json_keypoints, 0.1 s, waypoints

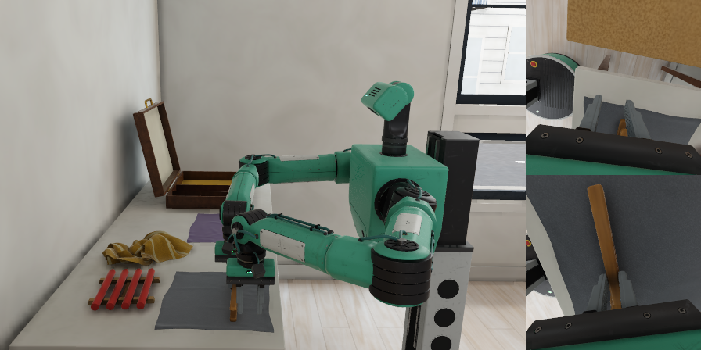R 519 154 50, 0 1 -100, 100 0 0, 17. L 474 362 93, 1 -1 -100, 100 1 1, 35. Base. Camera 465 1367 686, -2 -97 -25, -100 1 2
{"right": {"points": [518.6, 152.3, 169.7, 500.4, 153.7, 49.7, 537.4, 153.7, 49.8]}, "left": {"points": [473.3, 362.8, 213.4, 501.8, 362.3, 93.6, 446.7, 361.7, 93.2]}, "base": [0.0, 0.0, 0.000]}

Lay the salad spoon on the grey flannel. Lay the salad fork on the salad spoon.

{"right": {"points": [517.9, 151.7, 154.9, 502.6, 152.9, 34.8, 534.7, 153.0, 35.0]}, "left": {"points": [473.4, 362.1, 212.7, 502.0, 362.0, 93.0, 446.9, 361.2, 92.5]}, "base": [-0.1, -0.3, 0.000]}
